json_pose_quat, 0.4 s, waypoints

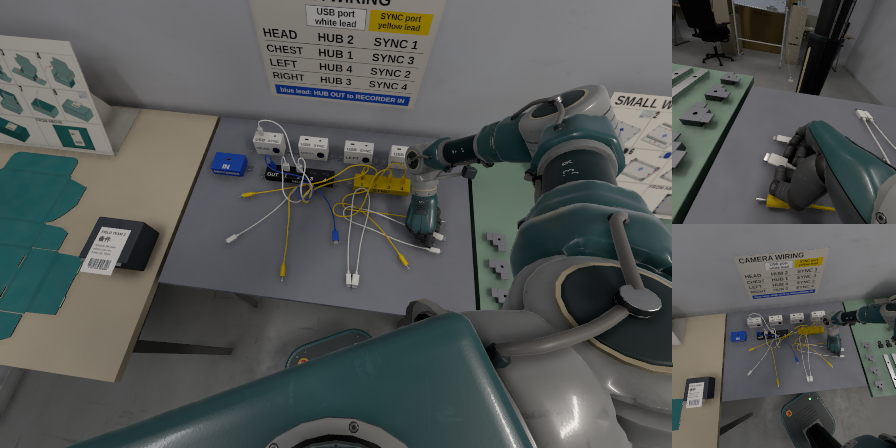R 311 -367 0, -28 -35 -89, -76 65 -1, 5, tips 21 33 106, 18 62 108, 7 43 74, -10 40 66, -22 39 59. Base. Head -18 65. Camera 108 -21 741, 39 -13 -91, -31 -95 0
{"arm": {"position": [0.311, -0.367, 0.000], "rotation": [0.208, 0.406, -0.884, 0.102], "gripper": 0.005, "thumb": [0.021, 0.033, 0.106], "index": [0.018, 0.062, 0.108], "middle": [0.007, 0.043, 0.074], "ring": [-0.010, 0.040, 0.066], "little": [-0.022, 0.039, 0.059]}, "base": [0.000, 0.000, 0.000], "head": [-0.316, 1.142]}

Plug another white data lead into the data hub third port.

{"arm": {"position": [0.311, -0.368, -0.005], "rotation": [0.210, 0.408, -0.883, 0.098], "gripper": 0.002, "thumb": [0.019, 0.035, 0.104], "index": [0.019, 0.057, 0.106], "middle": [0.007, 0.043, 0.072], "ring": [-0.010, 0.040, 0.064], "little": [-0.021, 0.039, 0.057]}}
